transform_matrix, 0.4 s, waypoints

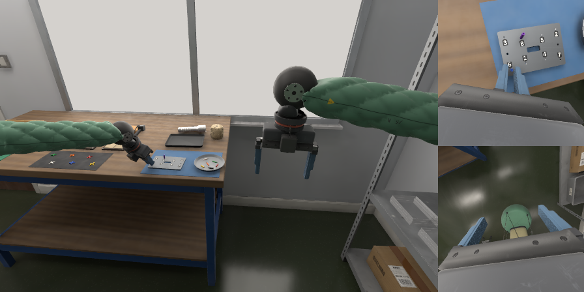R 639 -49 230, 0 0 -100, 0 -100 0, 110. L 905 475 30, 47 -16 -87, -33 -94 0, 13. Camera 153 20 551, 87 17 -47, 19 -98 0
right matrix: 1.000 0.000 -0.002 0.639 0.000 -1.000 -0.002 -0.049 -0.002 0.002 -1.000 0.230; gripper: 0.110
left matrix: 0.818 -0.331 0.471 0.905 -0.288 -0.944 -0.163 0.475 0.498 -0.002 -0.867 0.030; gripper: 0.013

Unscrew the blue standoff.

right matrix: 1.000 0.000 -0.001 0.639 0.000 -1.000 -0.001 -0.049 -0.001 0.001 -1.000 0.230
left matrix: 0.555 -0.769 0.317 0.906 -0.667 -0.639 -0.384 0.476 0.498 0.002 -0.867 0.029
